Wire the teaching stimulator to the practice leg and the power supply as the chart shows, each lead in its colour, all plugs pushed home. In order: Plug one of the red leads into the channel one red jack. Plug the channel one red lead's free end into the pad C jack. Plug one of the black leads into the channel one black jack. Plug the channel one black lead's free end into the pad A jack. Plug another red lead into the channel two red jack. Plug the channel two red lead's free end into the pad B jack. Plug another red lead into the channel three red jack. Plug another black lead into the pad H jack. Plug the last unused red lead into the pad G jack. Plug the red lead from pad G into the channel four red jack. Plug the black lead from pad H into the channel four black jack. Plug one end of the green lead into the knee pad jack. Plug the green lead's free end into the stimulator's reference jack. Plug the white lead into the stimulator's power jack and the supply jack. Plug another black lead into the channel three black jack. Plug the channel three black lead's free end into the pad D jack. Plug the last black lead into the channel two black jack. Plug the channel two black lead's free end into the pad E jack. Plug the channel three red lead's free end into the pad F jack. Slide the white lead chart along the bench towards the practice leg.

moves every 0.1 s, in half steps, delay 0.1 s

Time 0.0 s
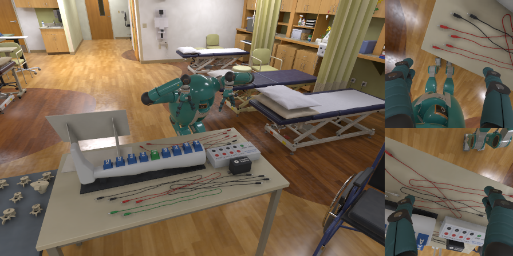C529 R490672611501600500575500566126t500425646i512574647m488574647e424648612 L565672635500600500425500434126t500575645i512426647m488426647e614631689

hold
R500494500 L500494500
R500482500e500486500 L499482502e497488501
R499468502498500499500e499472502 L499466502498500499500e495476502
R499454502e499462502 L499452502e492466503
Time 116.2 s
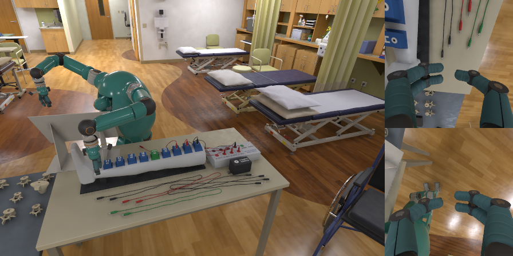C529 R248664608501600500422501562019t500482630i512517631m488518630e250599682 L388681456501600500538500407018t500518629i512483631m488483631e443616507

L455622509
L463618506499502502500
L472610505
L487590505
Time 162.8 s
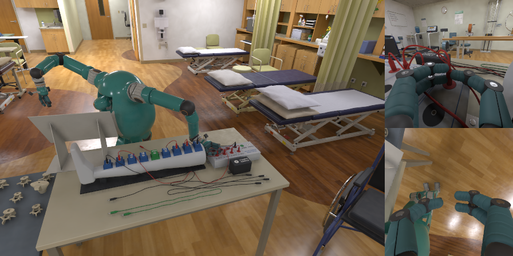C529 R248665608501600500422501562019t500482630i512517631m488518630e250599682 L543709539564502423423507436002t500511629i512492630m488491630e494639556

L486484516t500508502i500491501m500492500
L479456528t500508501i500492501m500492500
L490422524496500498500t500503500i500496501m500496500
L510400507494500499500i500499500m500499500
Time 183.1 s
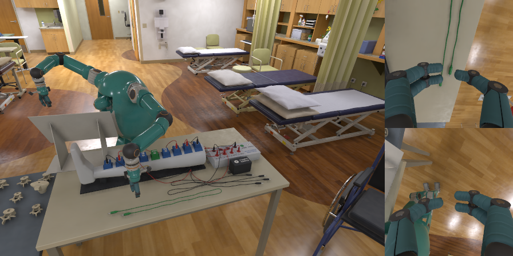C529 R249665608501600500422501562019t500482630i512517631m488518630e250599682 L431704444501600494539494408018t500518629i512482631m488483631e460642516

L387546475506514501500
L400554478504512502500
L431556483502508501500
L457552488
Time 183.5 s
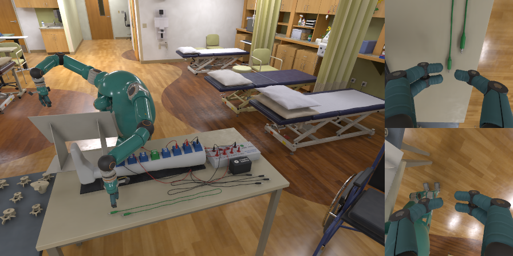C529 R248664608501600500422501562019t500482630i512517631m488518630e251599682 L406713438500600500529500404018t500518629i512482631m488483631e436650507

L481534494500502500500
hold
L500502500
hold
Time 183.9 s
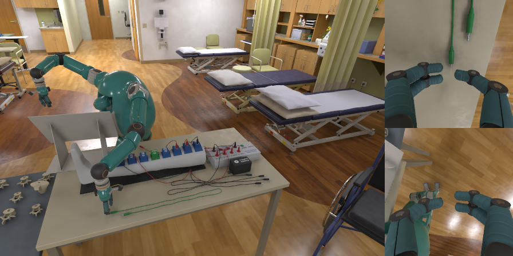C529 R248664608501600500422501562019t500482630i512517631m488518630e251599682 L400721437500600501526501404018t500518629i512482631m488483631e427652506

L502502501
L511514500500498500500
L523530503498496499500
L530538507498494499500
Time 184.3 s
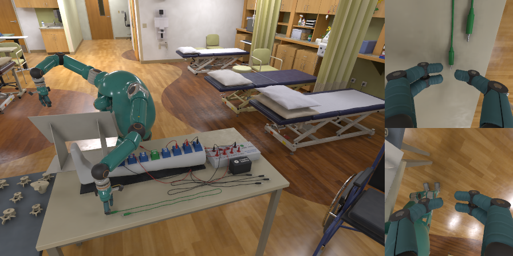C529 R248664608501600500422501562019t500482630i512517631m488518630e251599682 L401722437500600501527501404018t500518629i512482631m488483631e427653506

L531532505498494499500
L521524503
L508518501
L502512501
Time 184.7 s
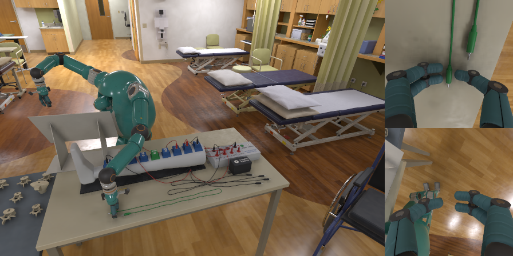C529 R249664608501600500422501562019t500482630i512517631m488518630e251599682 L407729438500600500531499405018t500518629i512482631m488483631e431656508

hold
L500508500
hold
Lt500499501i500502501m500502501
L500506500t500496501i500504501m500504501
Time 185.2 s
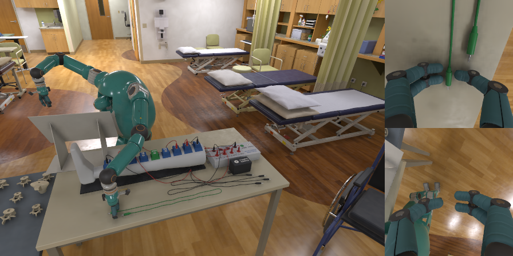C529 R248665608501600500422501562019t500482630i512517631m488518630e251599682 L407730438500600499530499405018t500518629i512483630m488483630e430656508

L500504500i500504501m500504501
L500502500t500496500i500505500m500505500
Lt500497500i500505500m500505500
L502502501t500497500i500505500m500505500
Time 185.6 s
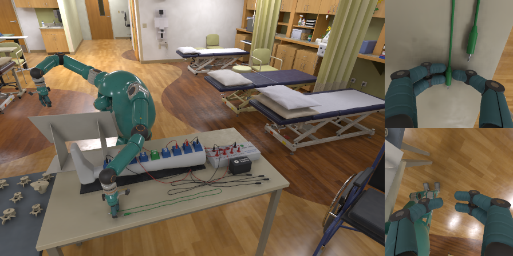C529 R248665608501600500422501562019t500482630i512517631m488518630e250599682 L407729438500600500530499405009t500513629i512488630m488488630e430656508

Lt500502500i500505500m500499500
Lt500499499i500501499m500501499
L500502500t500492494i500505496m500507496
Lt500485490i500510493m500512493
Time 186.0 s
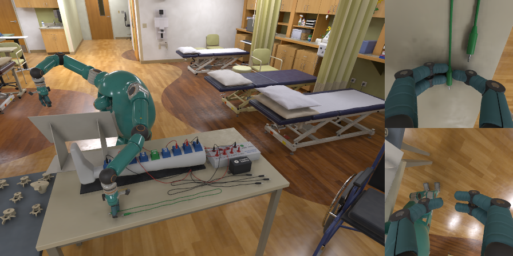C529 R248664608501600500422501562019t500482630i512517631m488518630e251599682 L407730438500600500531499405006t500513629i512491630m488489630e431656508

Lt500483489i500513492m500515492
Li500513492
hold
Lt500484489i500513493
Lm500515492
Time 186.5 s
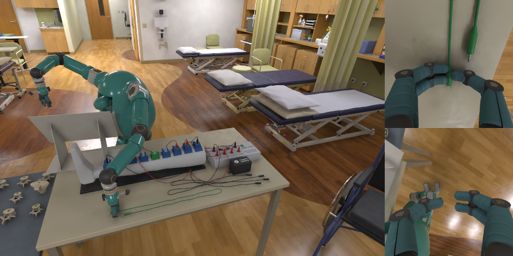C529 R248664608501600500422501562019t500482630i512517631m488518630e251599682 L407730438500600500530500405002t500511628i512492629m488491630e430656508

L500498500
L505480502500498500500
L514458508500496500500t500483488i500514492m500515491
L534438522503490497500
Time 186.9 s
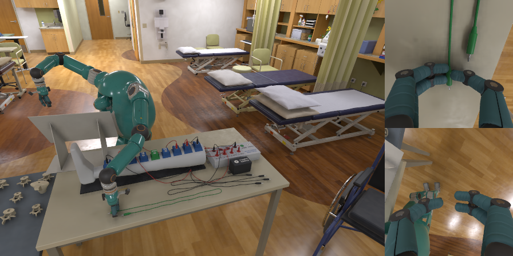C529 R248664608501600500422501562019t500482630i512517631m488518630e251599682 L407728438500600500531499405002t500511628i512492629m488491630e432656508

L556428537505482493500
L575428548505476493500
L589436556508472492500
L594442561508468491500
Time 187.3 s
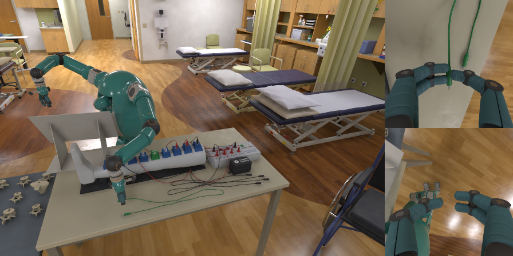C529 R248664608501600500422501562019t500482630i512517631m488518630e251599682 L419713445504600502542500409002t500511629i512492630m488491630e449648511

L593448562509464489500
L589452561511458490500
L581454559511452490500
L569460556512446488500
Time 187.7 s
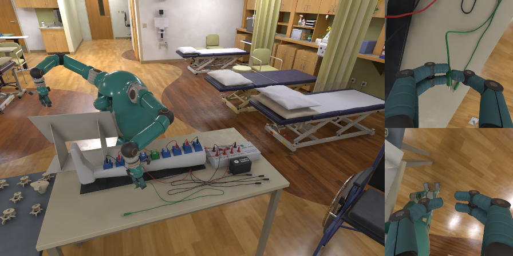C529 R249664608501600500422501562019t500482630i512517631m488518630e251599682 L439702459510599510565501424002t500511629i512492630m488491630e466635520

L560466552513442486500e526456525
L550472546512440488500
L541474542512440488500
L534476537512440488500
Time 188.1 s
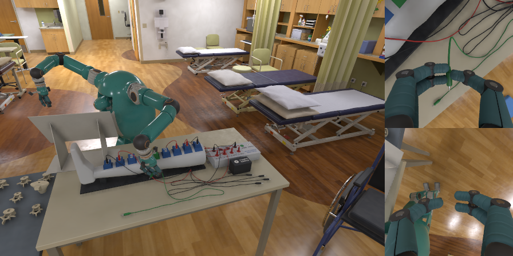C529 R248665608501600500422501562019t500482630i512517631m488518630e250599682 L452694471512596523591498458002t500511629i512492630m488491630e473624526

L529482534512438488500
L525484533512438488500
L524484530514438489500
L520484529515438491500
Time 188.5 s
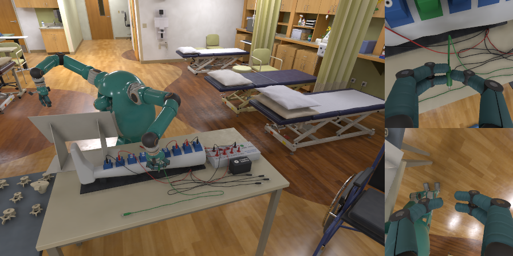C529 R248664608501600500422501562019t500482630i512517631m488518630e250599682 L459690479507593536600491504002t500511629i512492630m488491630e474617528

L517486525513438495500
L517486521514438497500
L514486517516440498500
L510488511516440503500
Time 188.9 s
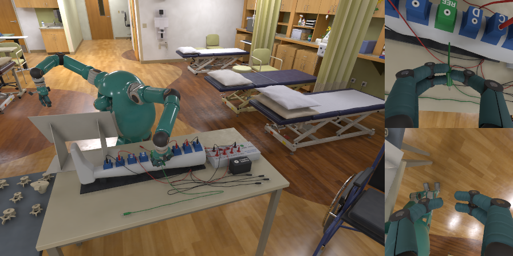C529 R248664608501600500422501562019t500482630i512517631m488518630e250599682 L463686485491588546586483548002t500511629i512492630m488491630e473612529

L508488508515438505500
L505492504516438509500
L499492502516442514500
L494492504520444520500
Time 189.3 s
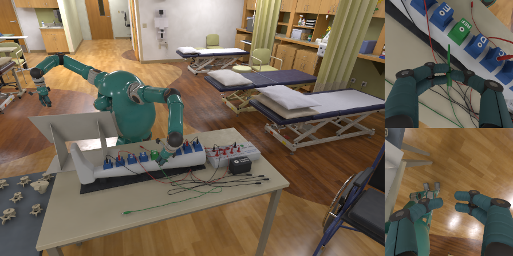C529 R248664608501600500422501562019t500482630i512517631m488518630e250599682 L464683487466582547556478580002t500511629i512492630m488491630e474612530

L492490509523444523500
L490490518525450528500e518514514
L485488524526454535500
L482490531527462542500
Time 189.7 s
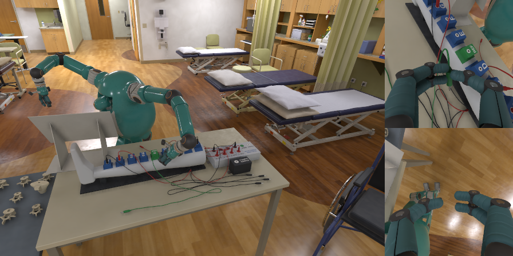C529 R248664608501600500422501562019t500482630i512517631m488518630e251599682 L461681489435566539524470592002t500511629i512492630m488491630e477615532

L479488539527468549500
L475488548520474555500
L472486553510478557500
L470482554492488553500
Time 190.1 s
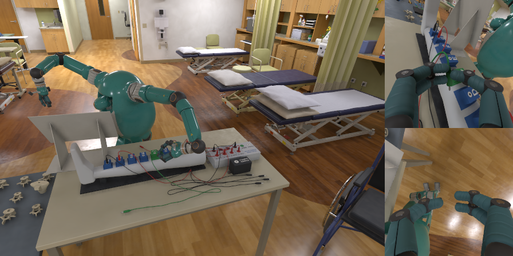C529 R249664608501600500422501562019t500482630i512517631m488518630e250599682 L456678497409531528514459590002t500511629i512492630m488491630e482618537

L468480554470494548500
L470488548457500538500
L474498539451502527500
L484514528460502517500
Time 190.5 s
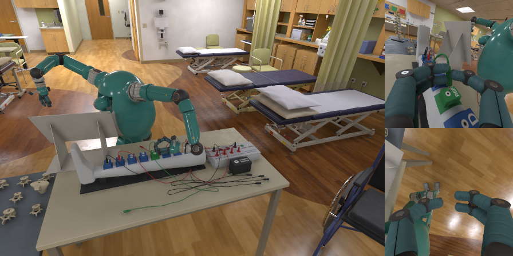C529 R248664608501600500422501562019t500482630i512517631m488518630e251599682 L449673508402501520520482596002t500511629i512492630m488491630e485617541

L490530518474502510500
L494528508487502505500
hold
hold
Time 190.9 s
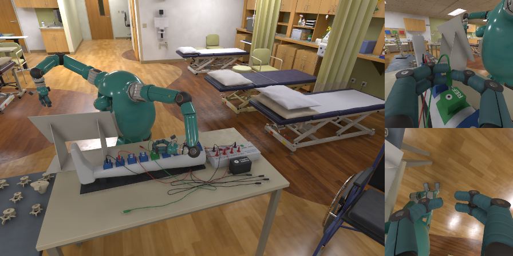C529 R249664608501600500422501562019t500482630i512517631m488518630e250599682 L446677512402496522521505598002t500511629i512492630m488491630e489622545

L500500500
L500500500498500499500
L503502499
L503506499496500498500
